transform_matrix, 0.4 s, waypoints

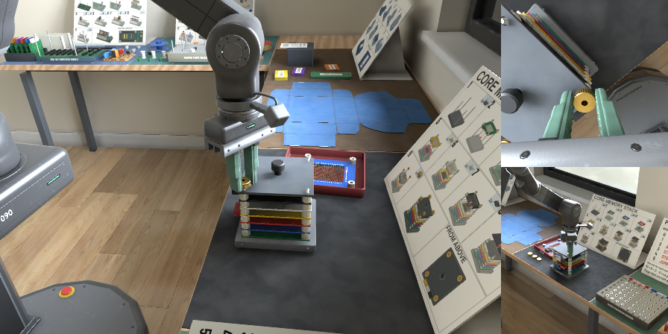R 606 30 882, 0 0 -100, -51 -86 0, 23. Base. Camera 789 -516 1241, -26 83 -50, 96 27 -4
matrix: 0.862 -0.507 -0.001 0.606 -0.507 -0.862 -0.002 0.030 0.000 0.002 -1.000 0.882; gripper: 0.023
base: 0.000 0.000 0.000

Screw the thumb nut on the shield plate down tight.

matrix: 0.076 -0.997 -0.004 0.606 -0.997 -0.076 0.000 0.030 0.000 0.004 -1.000 0.881; gripper: 0.014
